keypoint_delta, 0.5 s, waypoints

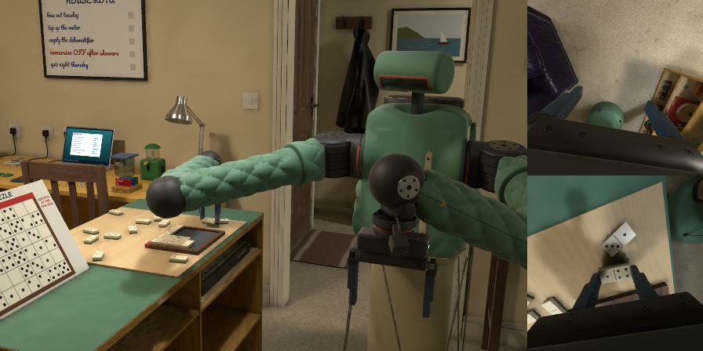R -193 607 1962, 0 100 0, 91 0 -42, 53. L 214 410 855, 0 100 0, -93 0 36, 110. Base. Camera 652, 0 22 98, 100 -1 0

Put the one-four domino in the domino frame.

R493470418526500521473501480 L501500500499501499499501499 B500500500
